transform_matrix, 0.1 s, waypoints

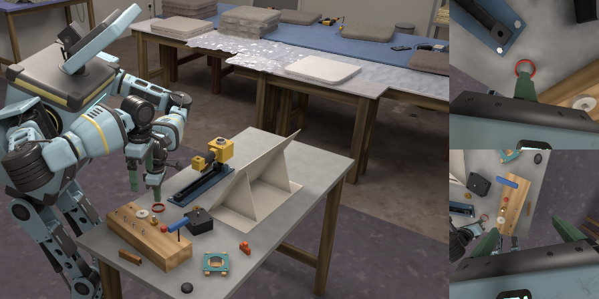R 419 -305 315, 0 0 -100, 0 -100 0, 110. L 364 -35 47, 1 1 -100, 5 -100 -1, 0. Base. Camera 854 -1395 1042, -15 86 -48, 98 19 2
right matrix: 1.000 -0.002 -0.004 0.419 -0.002 -1.000 -0.004 -0.305 -0.004 0.004 -1.000 0.315; gripper: 0.110
left matrix: 0.998 0.054 0.008 0.364 0.054 -0.999 0.007 -0.035 0.009 -0.006 -1.000 0.047; gripper: 0.000
base: 0.000 0.000 0.000

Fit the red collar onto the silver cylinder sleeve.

right matrix: 1.000 -0.002 0.000 0.419 -0.002 -1.000 0.001 -0.305 0.000 -0.001 -1.000 0.315
left matrix: 0.999 0.053 0.009 0.364 0.053 -0.999 0.003 -0.035 0.009 -0.003 -1.000 0.042
